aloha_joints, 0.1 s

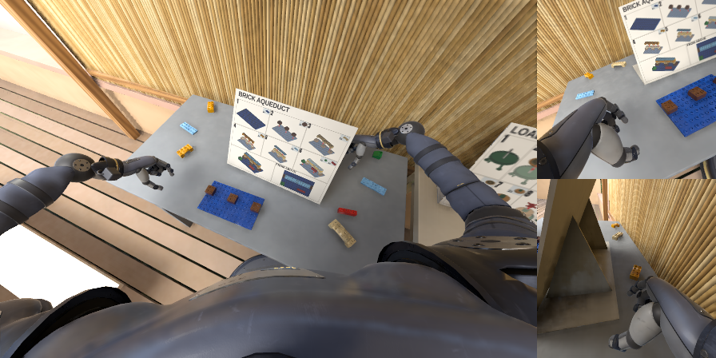R joints 17 56 -20 79 -81 63 154, 500 -359 807, -21 43 -88, 90 43 -1, 54, tips 15 -1 124, 15 94 125, 6 43 74, -10 40 66, -21 39 60. L joints 41 73 -63 98 104 -39 -18, 478 309 833, -16 -28 -95, -86 52 -1, 28, tips 15 -17 124, 15 -77 125, 6 -43 74, -9 -40 66, -21 -39 60. Torso joints 690. Base. Head -8 60. Camera 117 -9 1384, 50 -7 -87, -14 -99 0
[0.719, 1.272, -1.093, 1.718, 1.822, -0.688, -0.319, 0.29, 0.015, -0.017, 0.124, 0.015, -0.077, 0.125, 0.006, -0.043, 0.074, -0.009, -0.040, 0.066, -0.021, -0.039, 0.060, 0.303, 0.974, -0.356, 1.383, -1.408, 1.093, 2.684, 0.57, 0.015, -0.001, 0.124, 0.015, 0.094, 0.125, 0.006, 0.043, 0.074, -0.010, 0.040, 0.066, -0.021, 0.039, 0.060, 0.690, 0.000, 0.000, 0.000, -0.139, 1.047]

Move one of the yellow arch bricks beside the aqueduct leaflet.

[0.719, 1.273, -1.092, 1.717, 1.825, -0.688, -0.321, 0.30, 0.015, -0.017, 0.124, 0.015, -0.077, 0.125, 0.006, -0.043, 0.074, -0.009, -0.040, 0.066, -0.021, -0.039, 0.059, 0.506, 0.853, -0.441, 1.194, -1.477, 1.144, 2.660, 0.56, 0.016, -0.001, 0.124, 0.015, 0.093, 0.125, 0.006, 0.043, 0.074, -0.010, 0.040, 0.065, -0.021, 0.039, 0.060, 0.689, 0.000, 0.000, 0.000, -0.139, 1.046]
